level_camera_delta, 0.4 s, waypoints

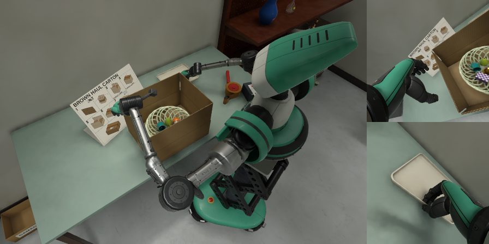R 16 1087 1165, 0 100 2, -64 -1 77, 0, tips 16 35 124, 23 50 124, 6 49 124, -10 43 56, -22 42 51. L -232 745 580, -1 100 1, 65 1 -76, 75, tips 15 -1 125, 21 -92 125, 4 -91 126, -13 -93 121, -27 -94 107. Base. Camera 1104, 0 80 60, 100 -1 0

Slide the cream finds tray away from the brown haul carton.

R501503501500500500506t500498499i500504500m501503500r500500500l500500500 L500500501500500500500t500500500i500500500m500500500r500500500l500500500 B500500500
